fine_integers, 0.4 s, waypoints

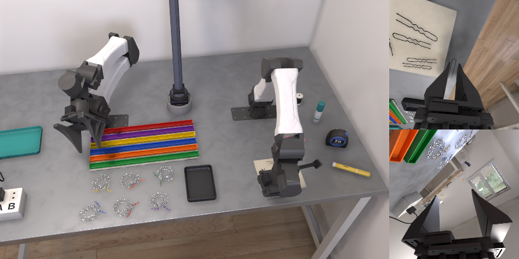R 269 -301 920, 95 3 -32, 13 87 48, 75. L 433 314 822, 1 -6 -100, 99 13 0, 18. Camera 1008 -23 1852, -64 5 -76, 8 100 0
26897,-30123,92017,4687,18588,3835,7500,43279,31368,82230,20459,23246,-614,1822

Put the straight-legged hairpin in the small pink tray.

26897,-30118,92017,4686,18589,3836,7500,43136,31370,81254,20523,23429,-841,1822
